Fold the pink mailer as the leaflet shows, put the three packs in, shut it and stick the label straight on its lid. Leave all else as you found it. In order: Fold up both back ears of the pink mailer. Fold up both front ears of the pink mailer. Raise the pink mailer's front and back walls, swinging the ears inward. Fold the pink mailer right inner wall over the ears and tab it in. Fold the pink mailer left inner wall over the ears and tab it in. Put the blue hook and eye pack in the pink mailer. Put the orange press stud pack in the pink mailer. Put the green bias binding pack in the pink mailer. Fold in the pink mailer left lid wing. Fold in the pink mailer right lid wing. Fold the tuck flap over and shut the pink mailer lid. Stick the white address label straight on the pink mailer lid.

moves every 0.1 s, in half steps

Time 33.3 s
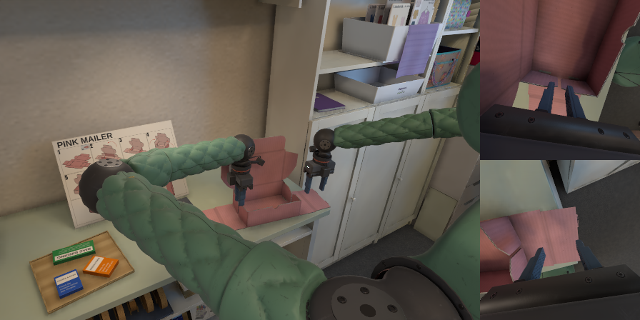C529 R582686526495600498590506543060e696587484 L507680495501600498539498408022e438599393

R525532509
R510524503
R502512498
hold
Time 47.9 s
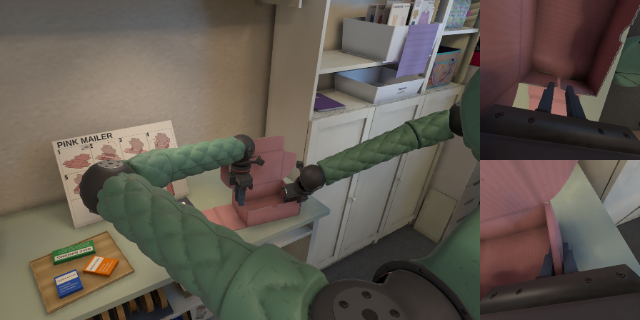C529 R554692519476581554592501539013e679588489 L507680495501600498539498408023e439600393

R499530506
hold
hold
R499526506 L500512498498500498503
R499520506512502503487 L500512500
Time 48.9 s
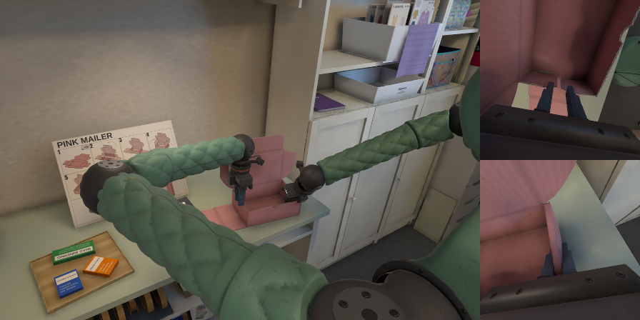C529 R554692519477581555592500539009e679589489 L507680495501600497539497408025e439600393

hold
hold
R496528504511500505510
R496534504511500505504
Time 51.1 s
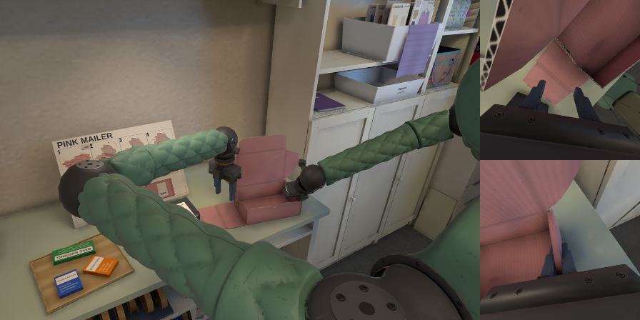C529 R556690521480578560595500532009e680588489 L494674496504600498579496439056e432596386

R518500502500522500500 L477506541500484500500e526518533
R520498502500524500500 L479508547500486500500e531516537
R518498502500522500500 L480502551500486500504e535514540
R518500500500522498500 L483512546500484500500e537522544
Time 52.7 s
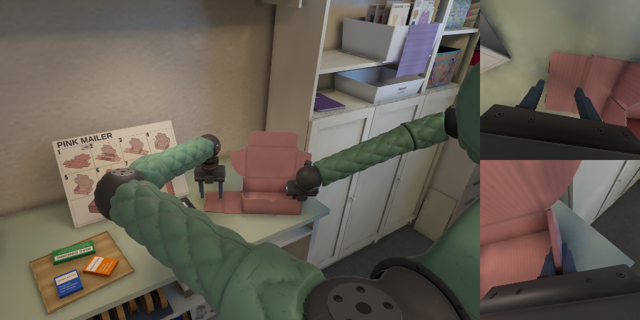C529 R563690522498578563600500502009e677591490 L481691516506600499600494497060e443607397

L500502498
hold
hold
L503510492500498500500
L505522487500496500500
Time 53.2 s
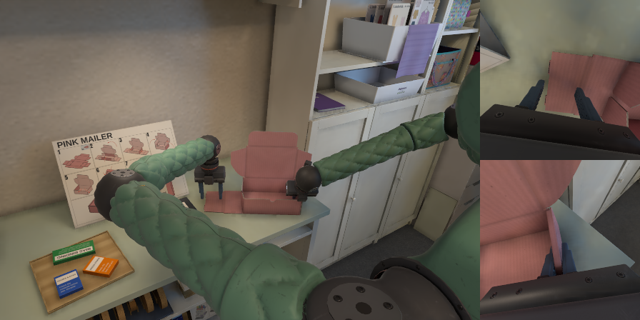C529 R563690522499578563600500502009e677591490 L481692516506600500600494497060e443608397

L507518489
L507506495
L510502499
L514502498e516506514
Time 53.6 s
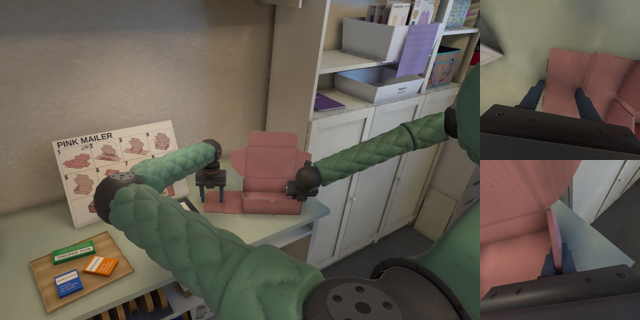C529 R563690522499578563600500502009e677591490 L482695515505600500600495498060e443609397

L512502499
hold
hold
L510498499516498498500
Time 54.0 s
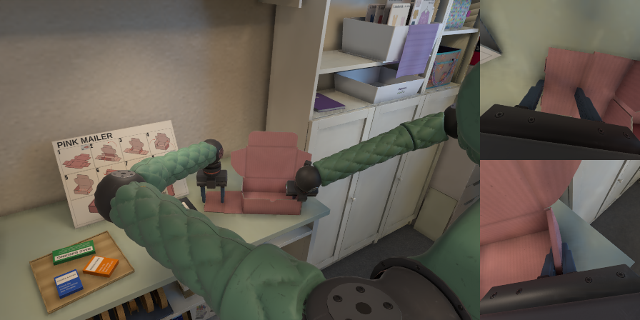C529 R563690522499578563600500502009e677591490 L482695515504600500600496499060e443608397

L510494499532496498500
L510494499536494498500
L510494499536490496500
L510488501531486486500
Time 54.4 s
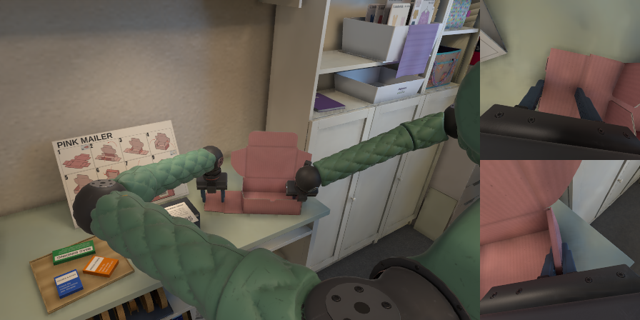C529 R563690522499578563600500502009e677591490 L482694515503597525600496503061e435609387

L510478503521484475500e480522468
L514458502512488466500
L522440501508496463500
L534426500503500461500
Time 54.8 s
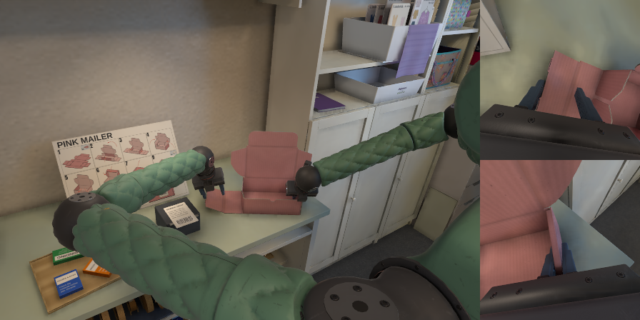C529 R563691522499578563600500502009e677591490 L483686516520591537596475510061e429612379

L544420501499502460500
L557416501495506460500e509514509
L566422500492510465500e517508522
L574430499489516473500
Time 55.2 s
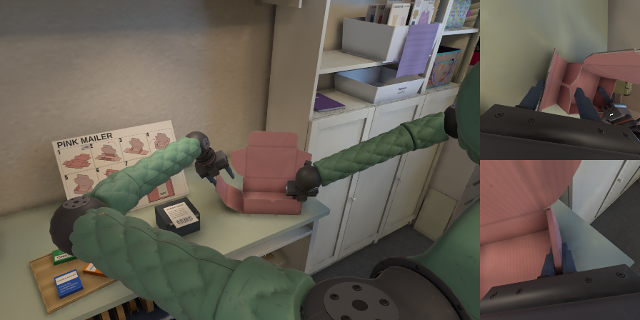C529 R563691522499578563600500502009e677591490 L495669516546583532586450508060e429613378

L566452498488520481485
L512490499493514489500
L447530496498504496469
L412544492502500500500e494526483
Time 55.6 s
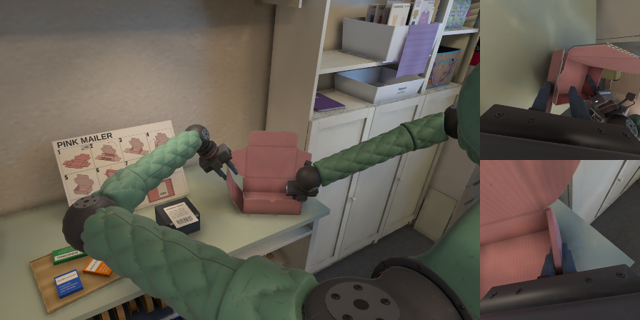C529 R563691522499578563600500502009e677591490 L497667516555580523582443503029e432616381

L400542492506498499488e492526481
L396532490510494501500e486528469
L398526488512490501496e484528466
L422536491510490501500e491528471
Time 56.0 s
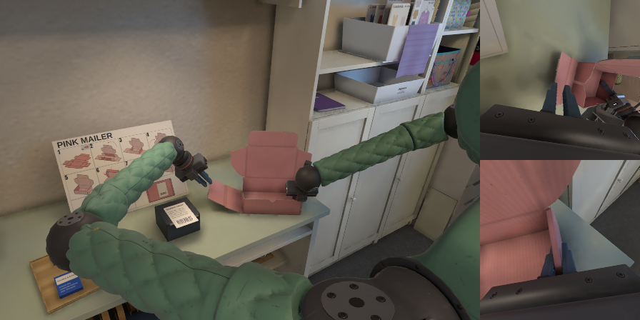C529 R563691522499578563600500502009e677591490 L475675514554578530582442503013e427620372

L449552494508494501500e503534490
L477556497e512536503
L494550499e516530512
L504528500e516524514
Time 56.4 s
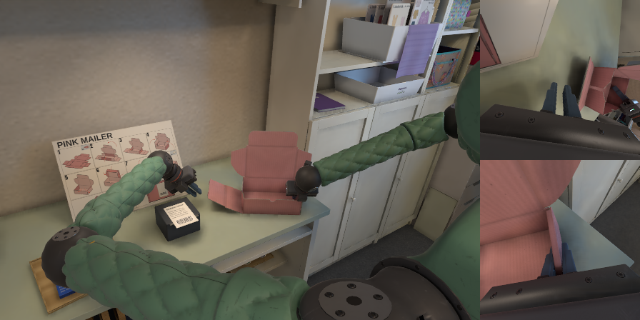C529 R563691522499578563600500502009e677591490 L468687513553577534582442503013e427626369

Le512512513
hold
hold
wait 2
L502498500
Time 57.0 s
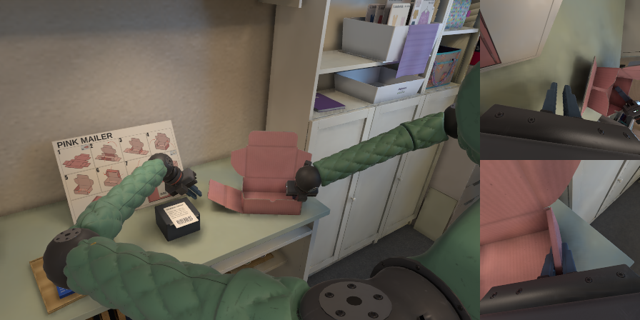C529 R563691522499578563600500502009e677591490 L468688513553578534582443503013e427626369

L502498502
hold
hold
hold
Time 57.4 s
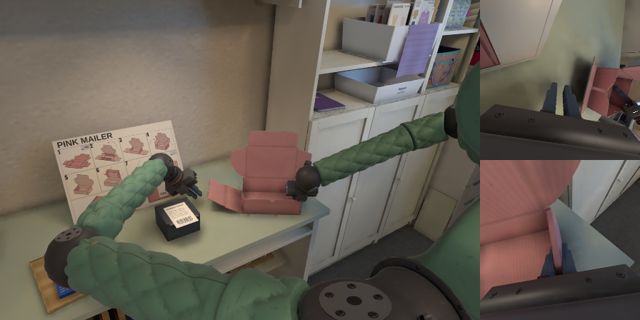C529 R563691522499578563600500502009e677591490 L468688514553578534582443503013e427626370

L532500502
L561500505500500500517
L557480503
L540452501500500500525
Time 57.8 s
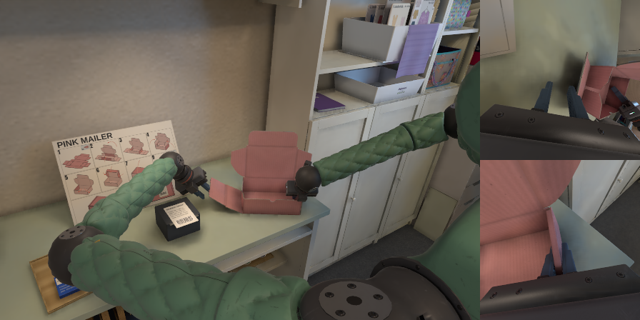C529 R563691522499578563600500502009e677591490 L478685514553578534582443503040e428627371

L536440500498504500500e507474523
L542444499494506501514
L549448502492506501500
L557462501490506499506
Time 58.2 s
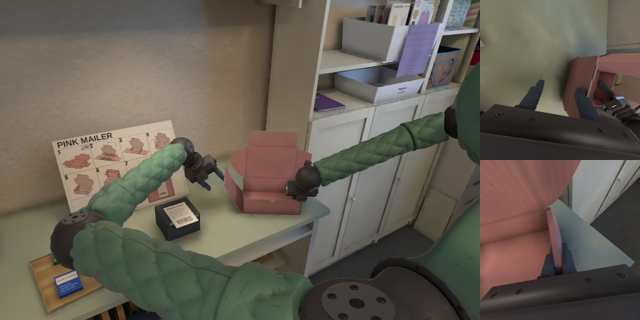C529 R563691522499578563600500502009e677591490 L488674515554579528582443502066e429620375

L570470500492506499500
L585478500492506499500e529490545
L589490500
L583504500
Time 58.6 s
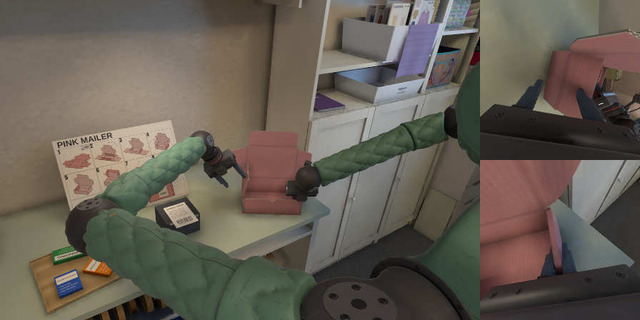C529 R563691522499578563600500502009e677591490 L505671515555580523582443503066e433617382

L568522500500500502500
L554532500500500504496
L536538500499500510500e526508529
L520538500500500516489e521496528
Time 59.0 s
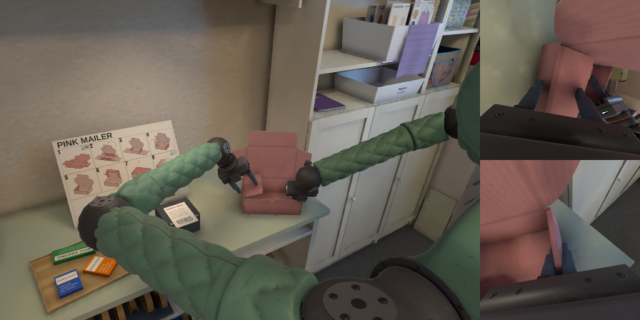C529 R563691522499578563600500502009e677591490 L515678516550583522585448503056e437619387

L508534499499500526500e522482532
L506538497498502532494e527478537
L502528498500502534500
L502520498500500532490
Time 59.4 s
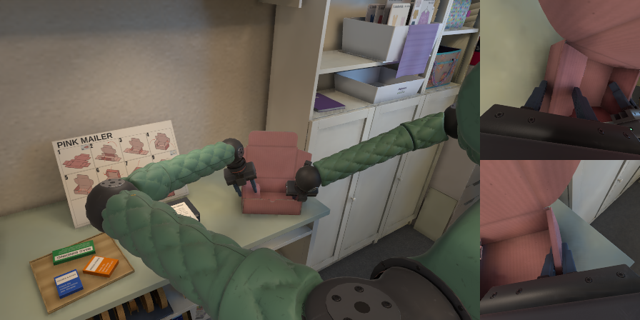C529 R563691522499578563600500502009e677591490 L515684515528593522596471503042e440611393

L498514498498500532493
L502512500500500532491
L500512500504500534490
L494512501506500536493e530472533
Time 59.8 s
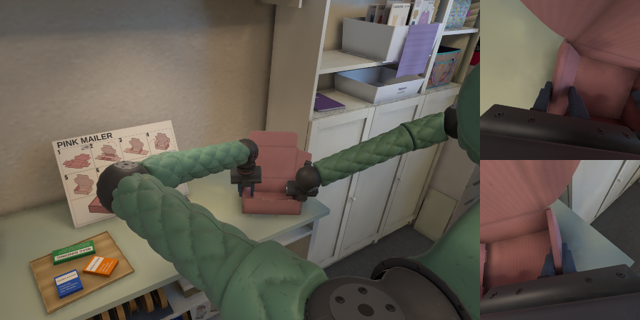C529 R563691522499578563600500502009e677591490 L514686516503597523600497503032e444604399

L498514504512500533505e532478534
L497516506517500528497
L495516509524502517500
L495514511533504506489
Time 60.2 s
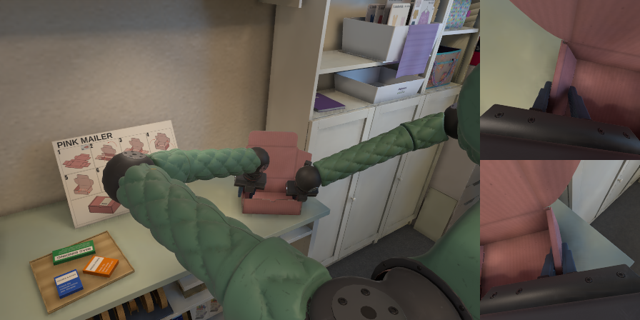C529 R563691522499578563600500502009e677591490 L512688518486592538599513503030e447599402

L493508513536504498500
L493510511536502496490
L493510513533500490490e479538472
L495512511528500485490
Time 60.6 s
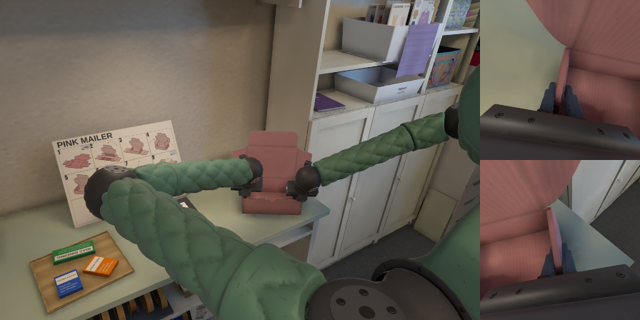C529 R563691522499578563600500502009e677591490 L511687520497581559600503502015e440604394

L497512508519498488500
hold
hold
hold
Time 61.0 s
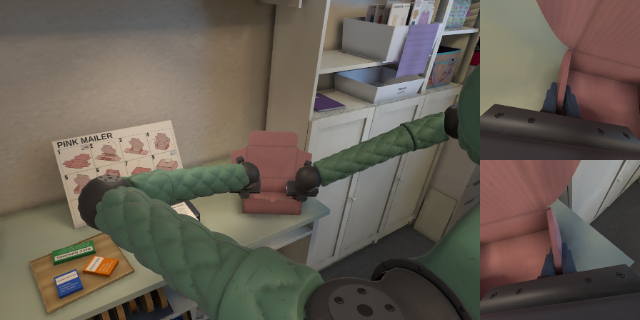C529 R563691522499578563600500502009e677591490 L511688521499578563600499503013e438608391

L500516502500500502496
L500524502500500502490
L502532502
R500498500500500500500 L500498500500500500504
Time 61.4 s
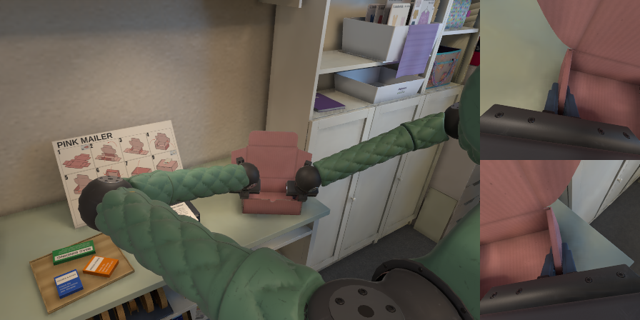C529 R563691522499578562600500502009e676591490 L511688521498577563600500502009e438608391

hold
hold
hold
R502498498
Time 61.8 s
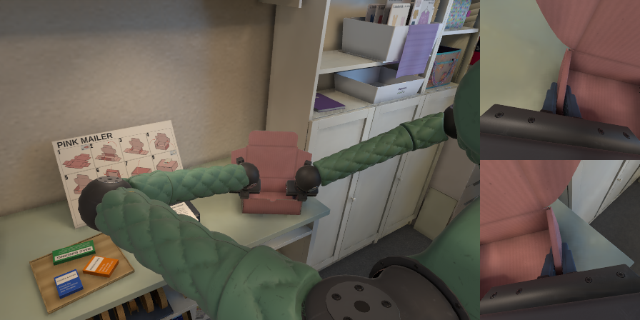C529 R563691523499578562600500502009e677591490 L511689521499577563600500502013e437609390

L499496494
R502504498502500500500 L500514496
R504512498 L500532496e511520509
R504514498502500500500 L500530496
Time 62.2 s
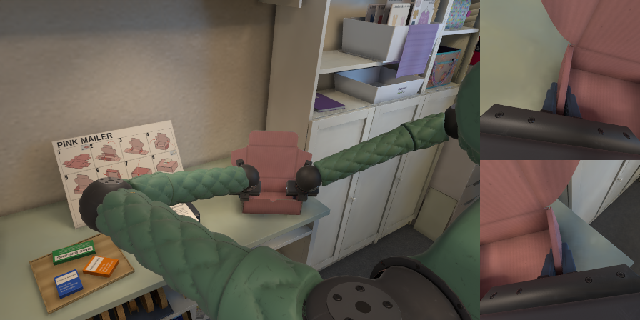C529 R563691522499578562600500501009e677591490 L511691521499578563600500502013e438609391

L498528496500500500487
hold
hold
L500526498
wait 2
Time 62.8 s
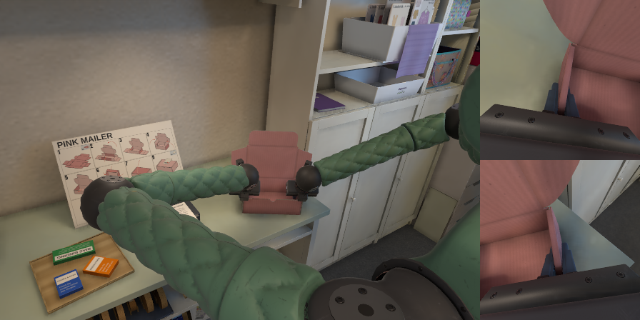C529 R563691522499578562600500501009e677591490 L511691520499579561600500502009e438609391

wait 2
L500532498506498499510
L500538498506498499504
L500540498
hold
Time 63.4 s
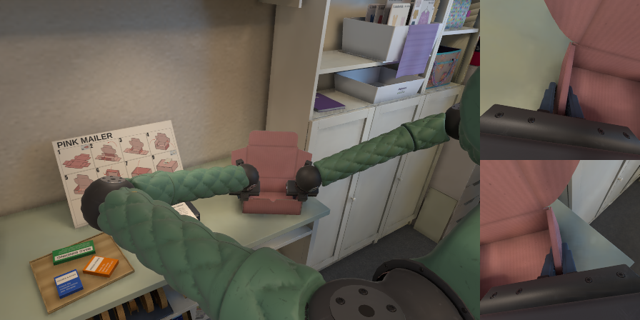C529 R563691522499578562600500501009e677591490 L511692520499580560600500502019e439609392

hold
L500532500510500501500
hold
hold
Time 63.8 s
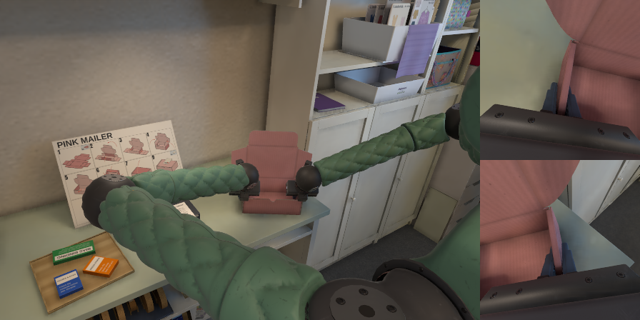C529 R563691522499578562600500501009e677591490 L511692520499581559600500502013e439608392

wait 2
R504510498502500500508 L498506502514498500516
R502504498502500500519 L500482504512500501500
R502500496 L500460498506500501500e498486500
R502492498504498500500 L501440488494500501500
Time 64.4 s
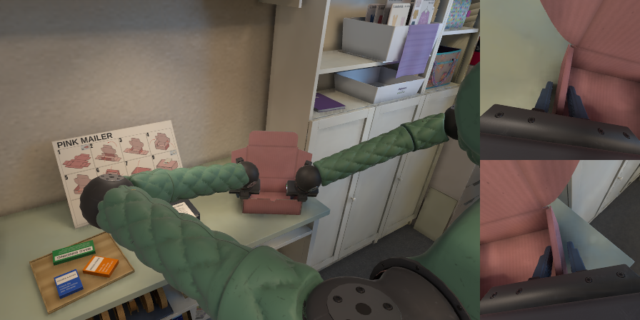C529 R563691522499579562600500501028e678591490 L511689520499581559600500502029e438606392

R502484496502498500500 L499420476482500500500
R501478492498500500500 L492410465476498499500
R499470490494500501500e494486501 L468426447476496499500e486448486
R499468488492500499500 L442452432477492497500
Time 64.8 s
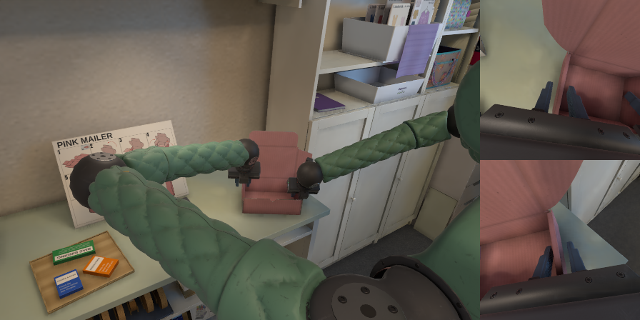C529 R564687522499580560600500502028e679589489 L508672513498589546600500504029e435593389

R498462486490500499500 L425478426481490496500
R498458486488500499500e498498498 L419494427486490498500e461492444
R500452486486498500500e506478497 L419496425486490498500e463492444
R502452486484496500500e508474497 L421496427486490498500e465498442
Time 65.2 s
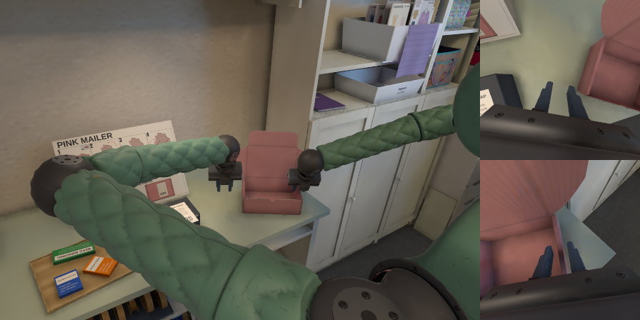C529 R564678519499585552600500502028e682584488 L491670497497594535599499511029e425589375

R505450489486494502500e513478494 L421496425488490497500e463500440
R509460491488490501500e519488494 L421500425488490497500e466504438
R509460495490486503500e523492493 L421496429488492497500e473502439
R511468495492484503500e523494493 L421496429486490498500e477502442
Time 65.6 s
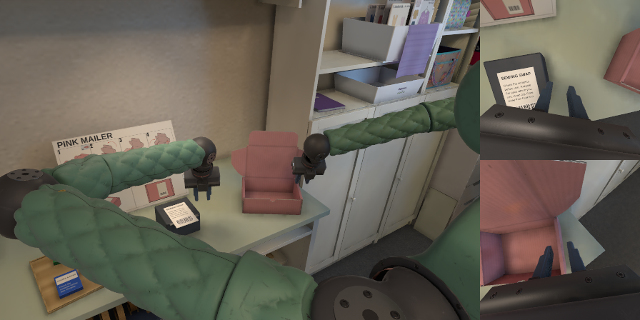C529 R565669517494590544599502510028e689579486 L473669481497597526598498518029e416587358

R514472496494484503500 L419498425486490498500e474502437
R514476498496484504500 L421496427488490497500e479502440
R512478499496484504500 L423494429488490497500e481500440
R514478500496484504500 L421496427488490497500e483506442
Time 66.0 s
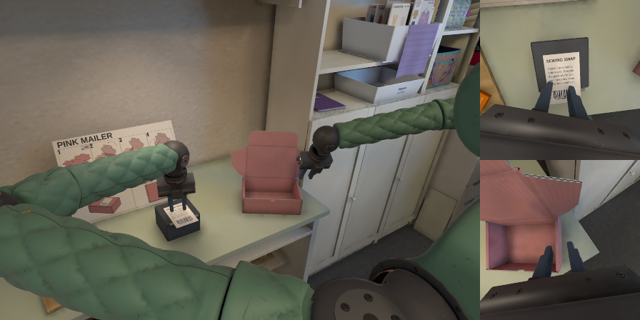C529 R568664517486591539597505522028e697577483 L455669465498599516596498526029e411586341

R512474501496482504500 L421496429488490497500e485502443
R514480498496484502500 L421502427488488497506e487508445
R514478500496484504500 L419504427490488499500e489508445
R514476500496484504500 L424508433494488499514e492506449
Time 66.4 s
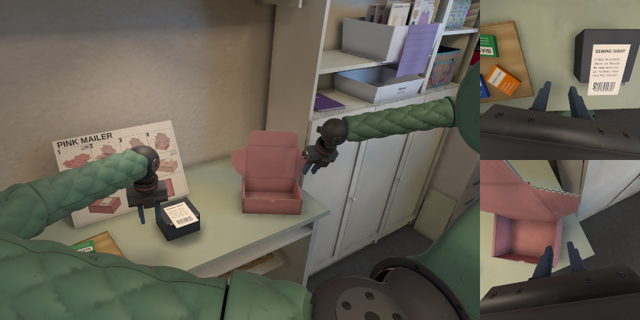C529 R570658517479591534594509534028e704576480 L437669449499600508594498534035e407586325

R514478498496482504500 L423514431496486498500
R514476498496482504500 L421514429496484500508
R514478498496484504500 L423516431496486500500
R516478500496484502500 L424516433496486500508e498510450
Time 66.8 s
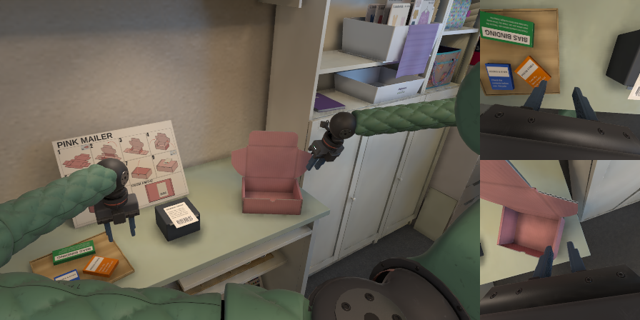C529 R573654517472592529588513546028e710576477 L420673434499600505590499545051e405589308

R516478500496482502500 L424516433496486500500e499508456
R514476498496482504500 L424516434496486498506e501510458
R514478498496484504500 L430516438498486498500
R514482500496486504500 L437514441498488500507
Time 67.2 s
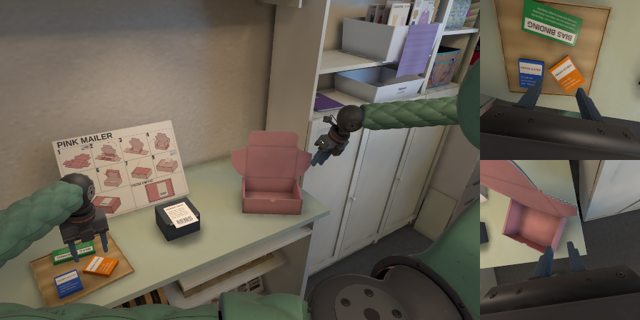C529 R576649517466591522581516557028e716575474 L403677420500600502584499554065e406591295

R512482501498488504500 L448508452498490500500
R514484500498488502500 L455506461498490500500
R510486499498490502500 L471502473498494500500
R508488499498492502500 L479502478498496500500
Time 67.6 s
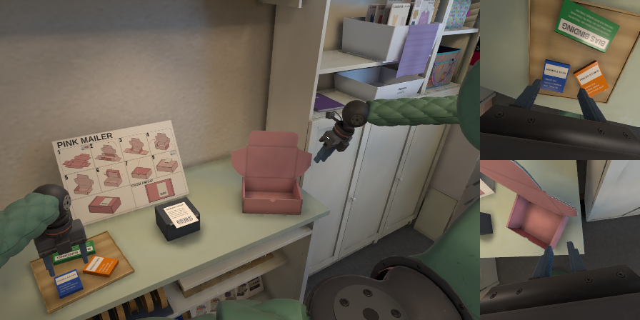C529 R578646517462591518575519564028e719576473 L393679411500600501580499560072e406592288

L488500487
hold
hold
hold
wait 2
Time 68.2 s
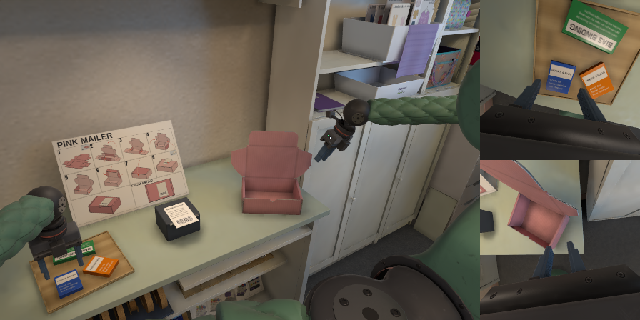C529 R578645517462591516574519565028e720576472 L391680409500600500580500560072e406592287

R506498499 L504496500
R508500499
hold
hold
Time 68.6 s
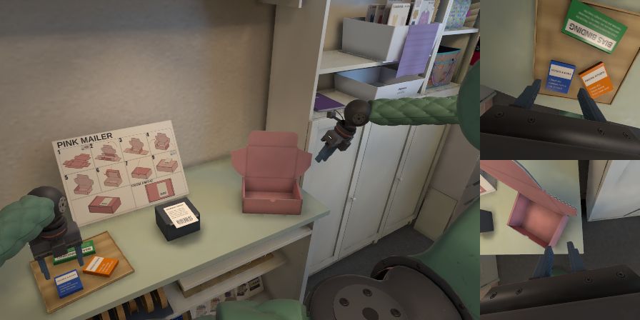C529 R579646517462591516574519565028e720576472 L391679409500600500580500560072e406592287

hold
L502516500
L502536500
L500544500
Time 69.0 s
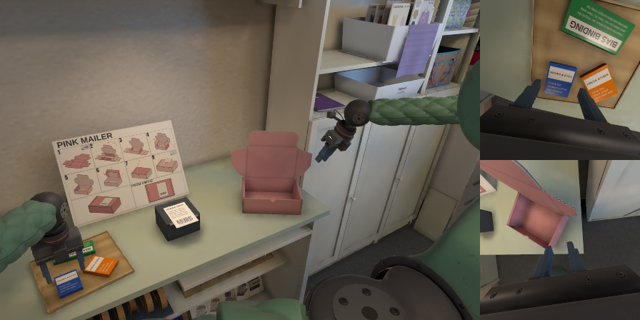C529 R579646517462591516574519565028e720576472 L391685410500600500580500560072e406593288

L500542500500500502497
L502532498
L504522498
L504510498500500500497
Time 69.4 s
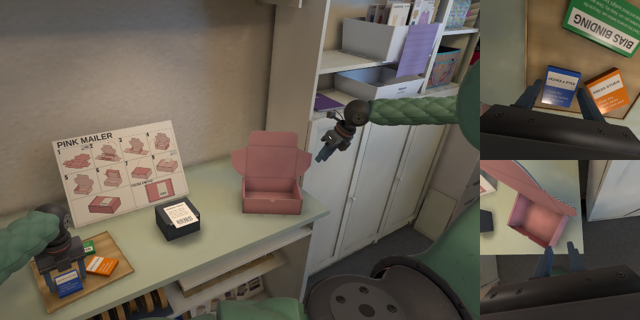C529 R579646517462591516574519565028e720576472 L391693409500600500580500560066e406596290

hold
L502494500500500500497
hold
L502496500500500500497
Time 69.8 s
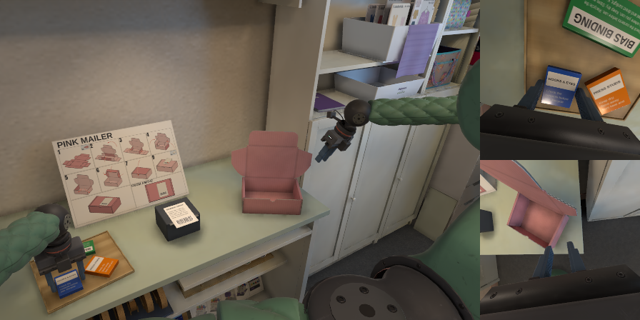C529 R579646517462591516574519565028e720576472 L391693410500600500580500560060e406596290

hold
L502496500500500500497
hold
hold
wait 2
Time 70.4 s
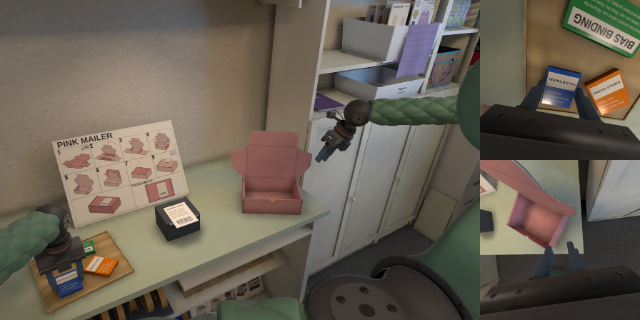C529 R579646517462591516574519565028e720576472 L391693410500600500580500560058e406596290

R497494512505488505505 L502470500
R493490525512474513509 L506444501
R493490527514470516500 L526432517500504500500e498484516
R493490527514470516506 L549430537500506500500e496482533
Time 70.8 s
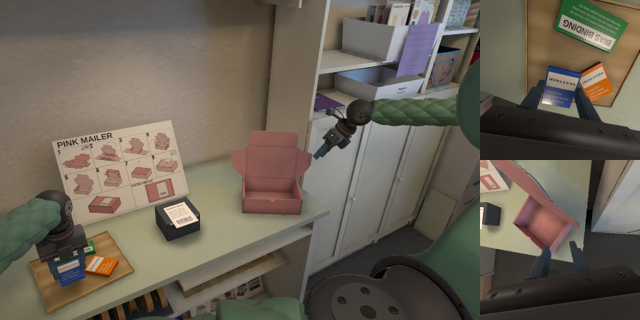C529 R577644522451586515559520578042e722579471 L394681413500600500581500559058e406593289

R493492527514470514500 L567448555500508500500e495486557
R491492527514470514504 L580466565500510500500e495494573
R489490527514472516500 L582476567500510500500e497494579
R491490525514470516505 L587476568500510500500e498498585
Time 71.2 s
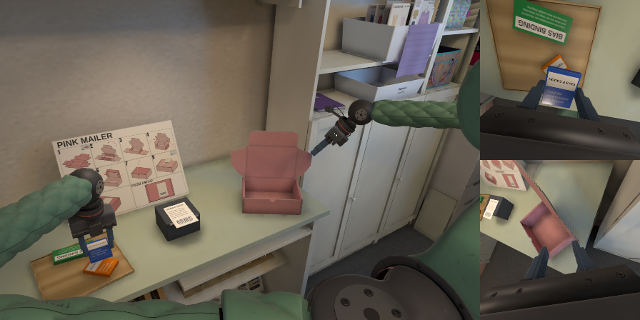C529 R574643528439578511537516591051e723583471 L411675427500600500585500553058e405591301

R493488523514470516500 L587474568500512500500e500496589
R495488523514470516505 L585476569500512500500e505492592
R493488523514470516500 L585476569500510500500e507492594
R493492523514470514504 L584476567500510500500e511498593
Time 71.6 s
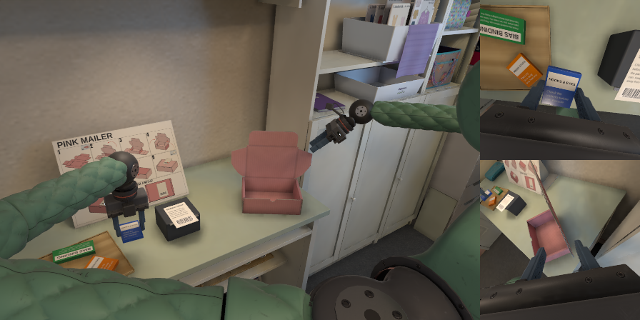C529 R572641534428569503513509599060e723589471 L430670442500600500589500546058e406589318

R492488521514472514500e478528515 L586478566502510500500e513498593
R494492519512476513500 L586484562502510500500e517498597
R495490509507484507500 L590486560502512500500e522496598
L593496555500512500500e524504598
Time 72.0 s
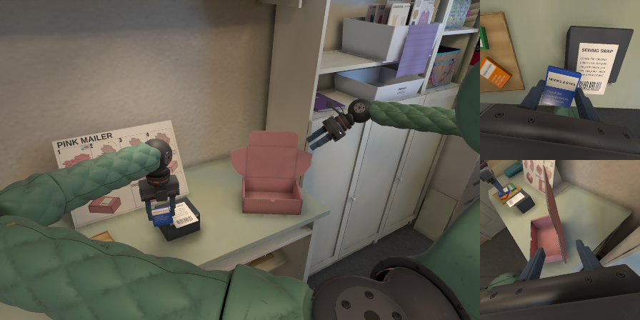C529 R571641538423564496498504600060e721594472 L449668457499600500593500538058e409587336

R500494498 L591496554500510500500e527504595
L595496555502510498500e532504599
L595504551500510498500e536510596
L595498555500510500500
